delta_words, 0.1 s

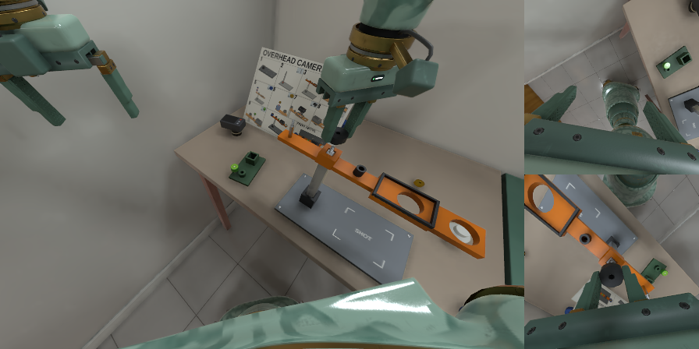R 141 208 259, -1 100 1, -96 -1 -29, 35. L -286 171 264, 0 100 0, 98 0 19, 110. Base. Camera 471, 0 79 61, 100 0 0

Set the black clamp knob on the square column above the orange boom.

R right 1 down 2 near 3 ccw 1 close 10 L right 0 tipaway 0
